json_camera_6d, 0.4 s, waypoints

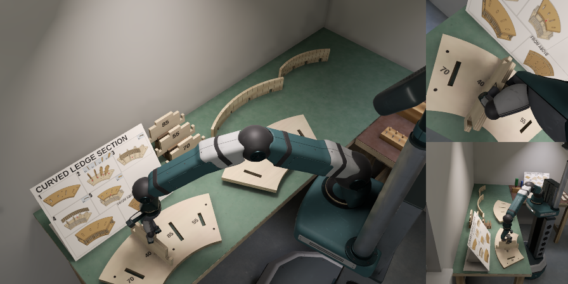R -174 321 1375, 43 86 27, -47 -5 88, 0, tips 42 40 81, 19 36 73, 6 36 72. Base. Camera 1322, 0 -66 -75
{"arm": {"position": [-0.174, 0.321, 1.375], "rotation": [-0.772, 0.508, -0.381, -0.466, -0.046, 0.883], "gripper": 0.000, "thumb": [0.042, 0.040, 0.081], "index": [0.019, 0.036, 0.073], "middle": [0.006, 0.036, 0.072]}, "base": [0.000, 0.000, 0.000]}

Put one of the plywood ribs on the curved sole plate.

{"arm": {"position": [-0.174, 0.321, 1.375], "rotation": [-0.772, 0.510, -0.378, -0.462, -0.043, 0.886], "gripper": 0.000, "thumb": [0.038, 0.044, 0.080], "index": [0.020, 0.035, 0.073], "middle": [0.005, 0.036, 0.072]}, "base": [0.000, 0.000, 0.000]}
